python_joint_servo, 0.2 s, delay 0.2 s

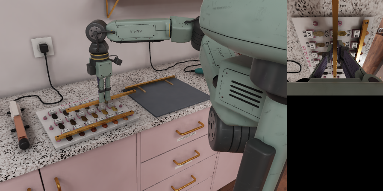R joints 41 112 -90 96 -68 88 146, 734 81 73, -1 -1 -100, -100 1 1, 12. Torso joints 565. Base. Camera 0 416 476, 73 -52 -45, -58 -82 1
arm.servo_j([0.716, 1.960, -1.572, 1.678, -1.182, 1.540, 2.540])
arm.gripper.move(0.012)
torso.move(0.565)
base.move(0.000, 0.000, 0.000)

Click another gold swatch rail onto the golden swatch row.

arm.servo_j([0.583, 1.948, -1.584, 1.689, -1.193, 1.525, 2.669])
arm.gripper.move(0.000)
